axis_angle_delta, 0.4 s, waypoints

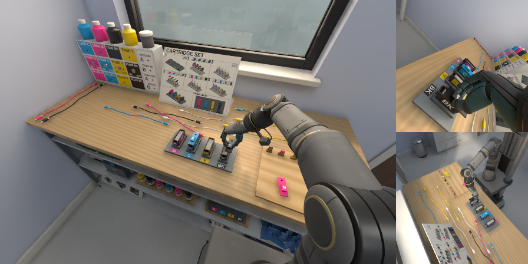R 411 209 98, 0 0 -100, 2 100 0, 11, tips 13 27 104, 20 50 105, 6 50 105. Base. Camera 15 188 552, 65 25 -72, 36 -93 0

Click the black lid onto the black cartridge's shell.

position: 0.0 1.3 -1.0; rotation: 0.30 -0.06 0.95 1.1; gripper: 0.0; thumb: 0.2 1.5 -0.5; index: -0.1 -0.7 -0.2; middle: -0.1 -0.8 -0.3
